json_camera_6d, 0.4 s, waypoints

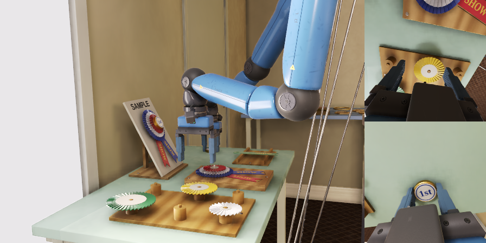R 130 124 1682, 4 99 14, -93 -1 37, 49. L 42 106 1089, 4 99 14, 93 2 -37, 88. Base. Camera 375, -4 -99 -14
{"right": {"position": [0.130, 0.124, 1.682], "rotation": [-0.371, 0.142, -0.918, -0.928, -0.015, 0.373], "gripper": 0.049}, "left": {"position": [0.042, 0.106, 1.089], "rotation": [0.371, -0.139, 0.918, 0.928, 0.018, -0.373], "gripper": 0.088}, "base": [0.000, 0.000, 0.000]}

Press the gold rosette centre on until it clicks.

{"right": {"position": [0.127, 0.068, 1.654], "rotation": [-0.411, 0.143, -0.900, -0.911, -0.023, 0.412], "gripper": 0.039}, "left": {"position": [0.042, 0.106, 1.089], "rotation": [0.371, -0.140, 0.918, 0.928, 0.020, -0.372], "gripper": 0.088}, "base": [0.000, 0.000, 0.000]}
